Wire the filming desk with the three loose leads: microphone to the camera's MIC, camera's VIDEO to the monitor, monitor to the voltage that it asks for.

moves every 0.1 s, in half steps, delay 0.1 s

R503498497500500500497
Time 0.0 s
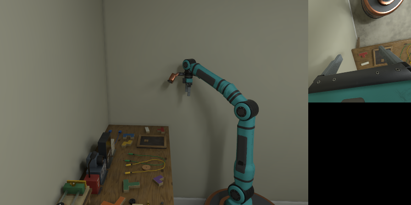C519 R564631687500600500500500400110

R493504489500500503500
R481512473500500506492
R461524453501502511500
R448532437501502514494
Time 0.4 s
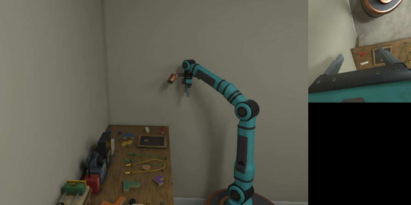C519 R562632685498600500500500400102

R436542427500502518500
R430546419500502518494
R425548415500504521500
R422550413500504521494
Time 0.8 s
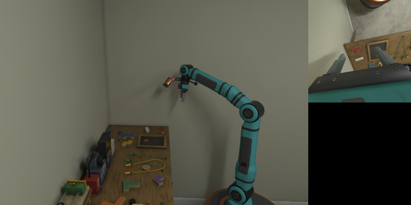C519 R550640672489599500499500400090

R422550413499502523500
R422550413500502521495
R424550414502502523500
R424550414502504523494
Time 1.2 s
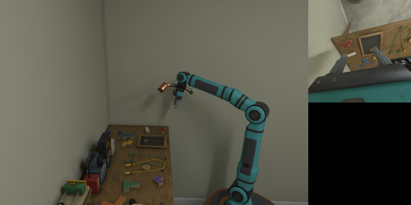C519 R536650657476597501497500400079

R424550414501502524500
R422550413499502523494
R422550413500502521500
R422550413500502521494
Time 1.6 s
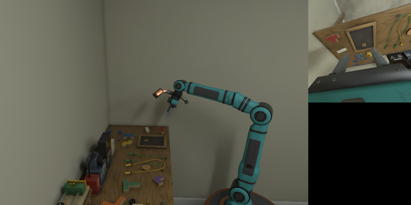C519 R522659642464593502495500400067

R424550414502502523500
R424550414502502523494
R424550414500502521500
R422550413500502521494
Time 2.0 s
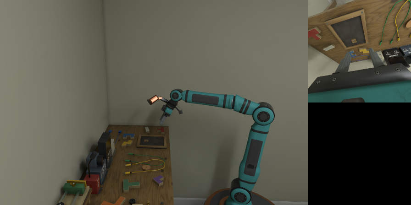C519 R508669627452588504493501400055

R421550414500504521500
R421550414502504523494
R424550414502502523500
R424550414502502523495
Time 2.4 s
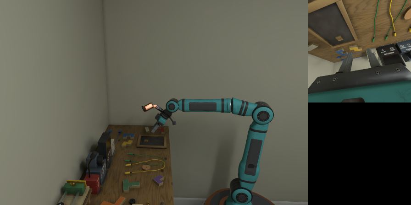C519 R494678612442581506491501400043

R424552414500502521500
R421552414500502521494
R421552414502502523500
R422550415502502523495
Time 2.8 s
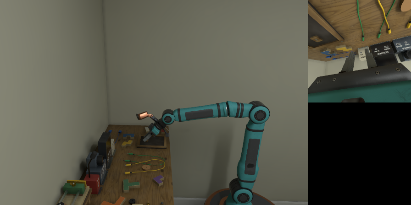C519 R480688596432573507489500401032

R427548416502502520500
R431544423502502520497
R441538434501502517500
R452532446501500514500
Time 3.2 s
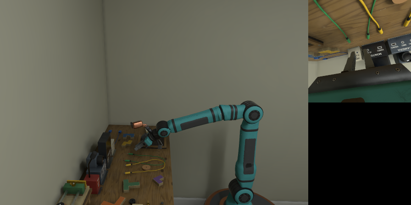C519 R466696582424564510488500401024

R469520463501500508500
R486510480
hold
R503496500
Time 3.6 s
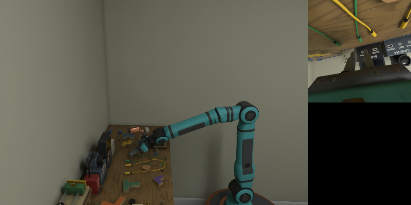C519 R461700576421560510487500401024

hold
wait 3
R503496503
R503494503
hold
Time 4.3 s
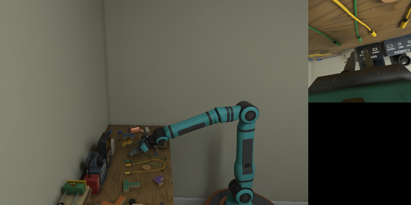C519 R461700576421560510487500401024

hold
hold
R491516498
R483534496
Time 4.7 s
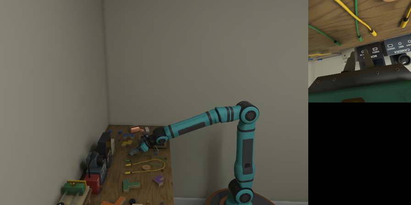C519 R461700576421560510487500401024

R474552494
R472554492499498502500
R480546496
R487536497
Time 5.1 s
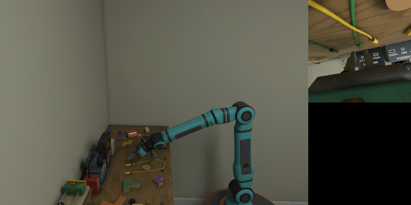C519 R456709575421560510488500401024

R496522499
R500510500
hold
hold
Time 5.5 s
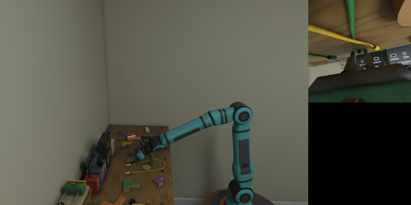C519 R455713575421560509488500401024

R500498500500500500496
hold
R503498500502500501476
hold
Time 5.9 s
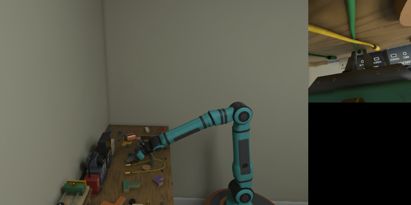C519 R455713575421560509488500401012

hold
hold
R500494500
R500480503
R502460507
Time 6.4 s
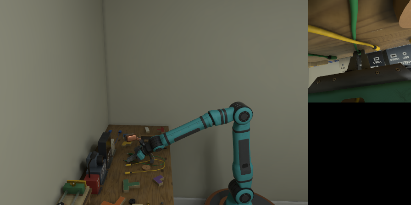C519 R455713575420560510488500401010

R508436528
R511422549
R514416573
R518418584
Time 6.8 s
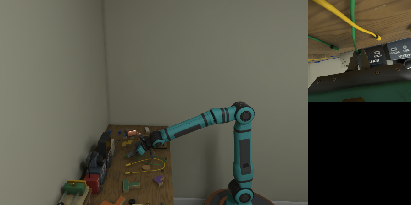C519 R456704579420560509488500401010

R520408578
R522400563
R522388539
R521382518
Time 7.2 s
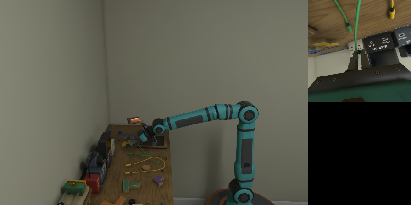C519 R459689592420560509488500401010

R521378500
R521378491
R519382487
R517390486
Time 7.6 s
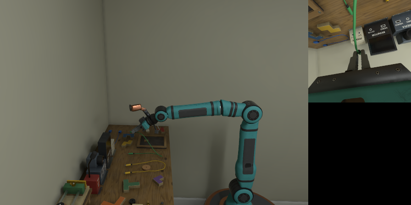C519 R462668594420560510488500401010

R515412489
R512434492
R508462497
hold
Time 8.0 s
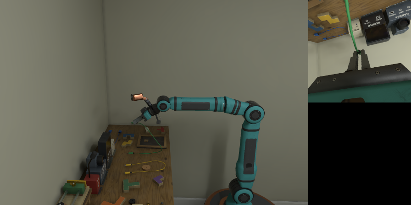C519 R465651592420560510488500401010

hold
hold
hold
hold
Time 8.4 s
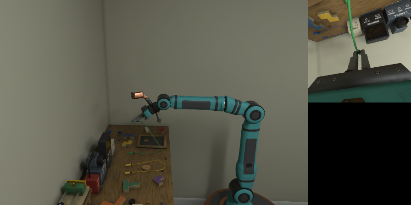C519 R465650592420560510488500401010

hold
R498498480
R495498459498500499500
R490498426
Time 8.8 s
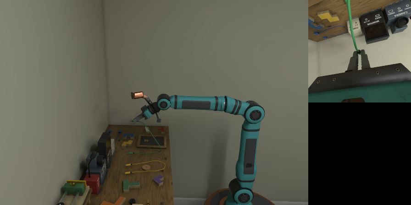C519 R465650591420560510488500401010

R485498403
R482498385500498500500
R480498378500496500500
R482498377
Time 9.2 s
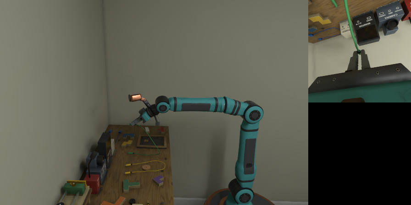C519 R462650576421560509488500401010

R482496377500496500500
R482500377500496500500
R479504377
R479514380499496502500
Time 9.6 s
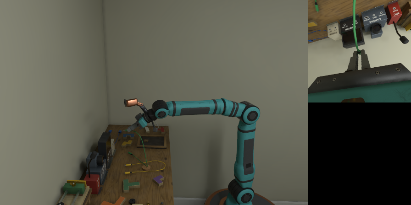C519 R458650554421560508490500400010

R476524383
R471538389499496502500
R469550395500496500500
R465566405500496500500
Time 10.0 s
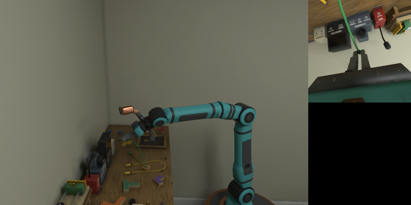C519 R454654533420560507492500400010

R466576413500496500500
R464586428
R465596439500496500500
R465604452
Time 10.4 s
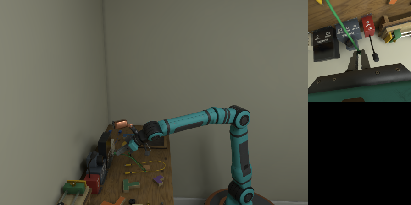C519 R447667516420560505494500400010

R465606457500496500500
R467604464
R468598470497496500500
R474580478
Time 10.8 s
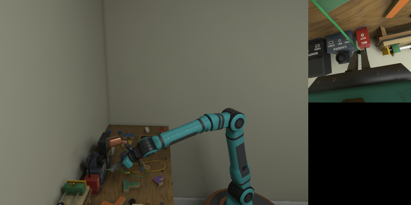C519 R441686507420560504496501400010

R482558484
R491530492
R500508497500500500500
R502498501
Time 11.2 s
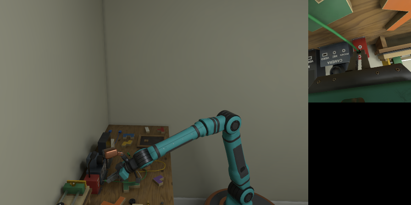C519 R437699504420560502497500400010

hold
hold
R496512502
R490526502
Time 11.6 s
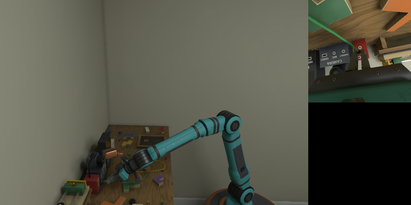C519 R436699504420560502497500400010

R483536501
R480532502
R482518503
R485506503
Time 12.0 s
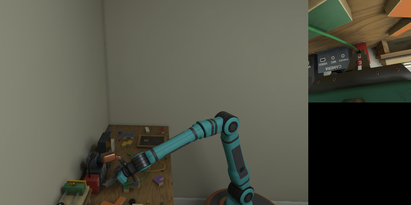C519 R434705504420560502497500400010

R485498503
R485496503
R483498501
R482498503
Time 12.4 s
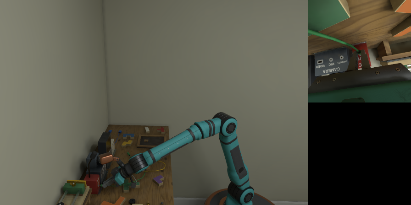C519 R431706504420560502497500400010

R480500502500500503500
R480500502500500506500
hold
hold
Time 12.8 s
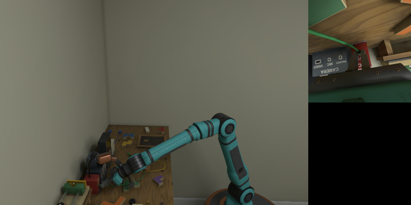C519 R428706504420560503497500400010

R492500501
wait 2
R494500500500500500500
R497498500
R502498501498500499500
R504496501498498499500
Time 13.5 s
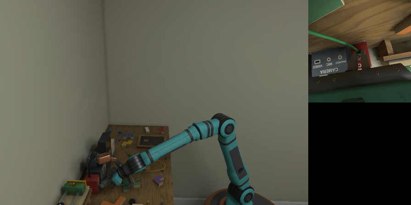C519 R428706504420560503496500400010

hold
R504496501
hold
R504496501500500497500
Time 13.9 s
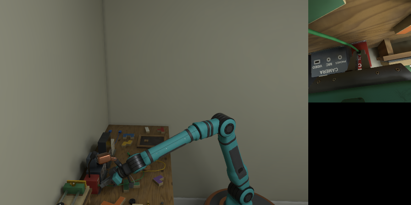C519 R428706504420560502497500400010

hold
hold
hold
hold
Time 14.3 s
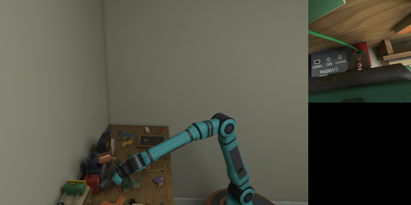C519 R428706504420559502497500400010

R504498501501500496513
hold
hold
R512488502
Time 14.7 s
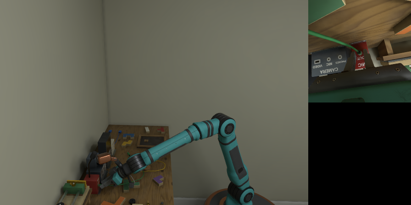C519 R428706504420560503497500400023

R524472502
R537454521500508500500
R545446552500518500500
R544450584500530500500
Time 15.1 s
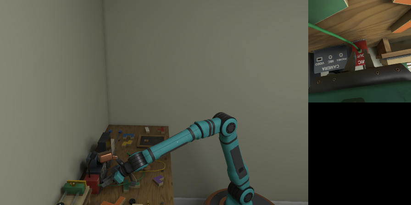C519 R431702504421561503496500400023

R540458607500538500500
R536468618500542500500
R534474621500542500500
R534480624502542501500
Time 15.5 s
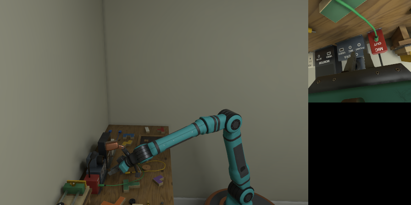C519 R438695521423561519476500403023

R535486625502544501500
R535492625502544501500
R535496625500544500500
R535504625501544498500
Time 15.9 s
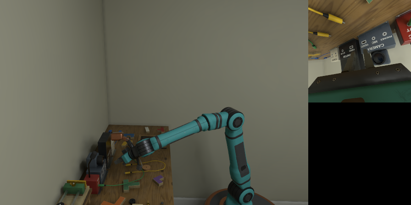C519 R444692543430560538452499412023

R535512625501544498500
R535520625503546500500
R535526622502544501500
R535532616502544501500
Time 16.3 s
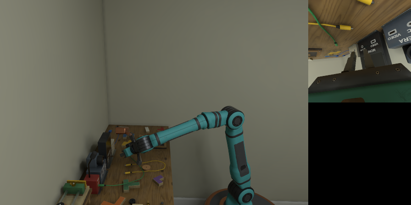C519 R450694564443561555430500428023

R533538612500542500500
R529536596501536498500
R522528576501528498500
R515516547501518498500
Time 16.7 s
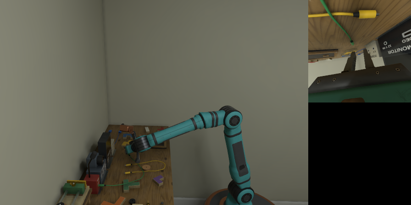C519 R456701584458561568415499448023

hold
hold
hold
R502498501
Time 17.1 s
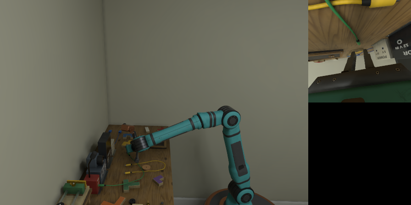C519 R458703590464560571411500455023

hold
R499506507
R494516516
R489530525
R488538529
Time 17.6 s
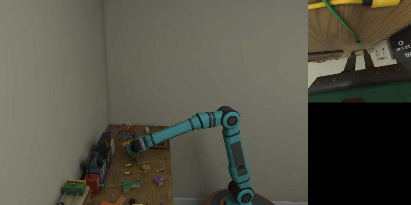C519 R457705591464560571411500455023

R489538525
R494532516
R498522509
R502512504
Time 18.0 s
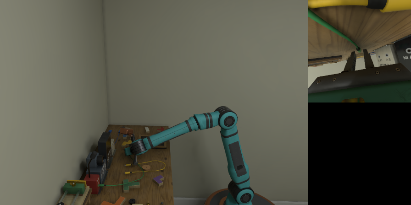C519 R455712595464560571411500455023

hold
R502500501
R502498501502500501497
hold
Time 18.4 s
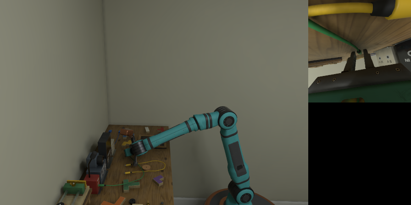C519 R455713596464560571411500455023

hold
hold
R500498500500500500480
hold
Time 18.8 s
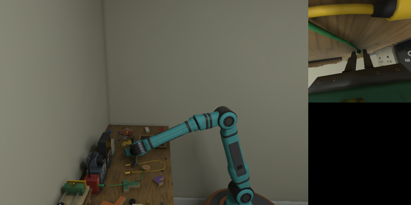C519 R455713596464560572411500455012

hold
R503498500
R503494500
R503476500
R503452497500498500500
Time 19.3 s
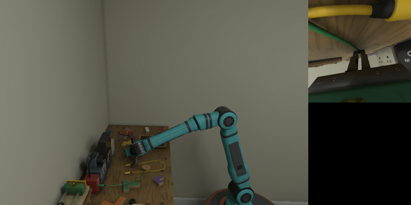C519 R455713595464560572411500455010

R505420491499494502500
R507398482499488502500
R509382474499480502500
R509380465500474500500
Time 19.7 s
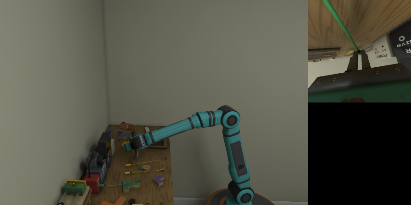C519 R455699593460560570413500451012

R510380461500472500500
R509382455500470500500
R509386447499470502500
R505394436499468502500
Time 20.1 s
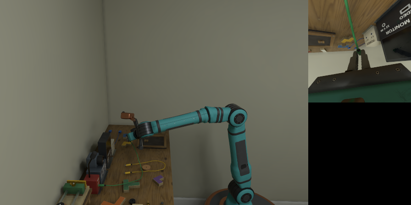C519 R457678586449560562423500436010

R502408420499466502500
R498424407502466501500
R497446392500466500500
R492464383500468500500
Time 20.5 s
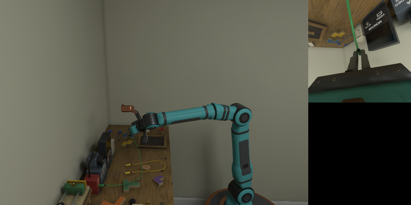C519 R457663571438560550437500422010

R488486379499468502500
R483506381499468502500
R477528386499466502500
R472548397498464499500
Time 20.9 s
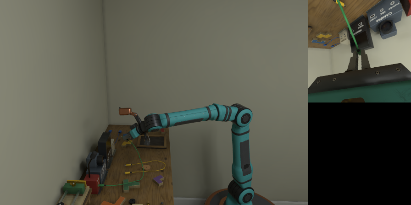C519 R454661550429560537454500411010

R464572416498464499500
R458590435497464500500
R456604460499466502500
R455610475499468502500
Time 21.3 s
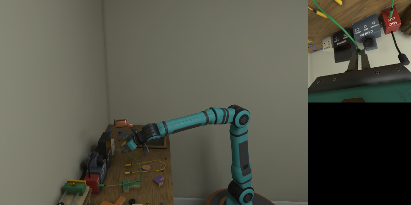C519 R447674535423560521474501403010

R458610488500470500500
R461606493498474499500
R469582497498480499500
R479558497497486500500
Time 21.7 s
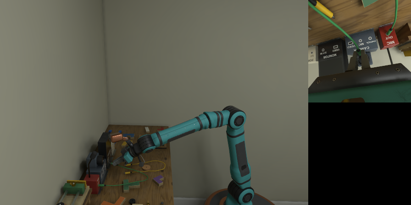C519 R440693532420560507492500400010

R490530499500492500500
R499510502
R502498501500498500500
hold
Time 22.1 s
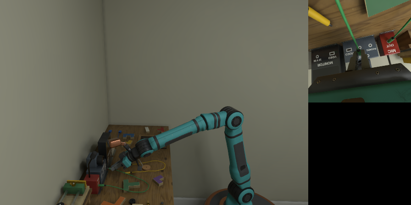C519 R437699532420560503497500400010

hold
hold
R497510503501500490500
R492522503500502479500
R485532503499502470500
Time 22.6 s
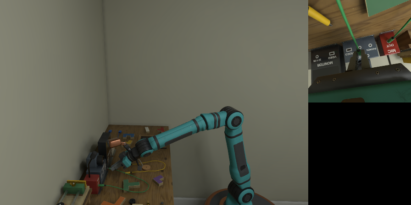C519 R437699532421561503497500400010

R482534500498500469500
R483522501498500477500
R483510501
R485498503500500497500
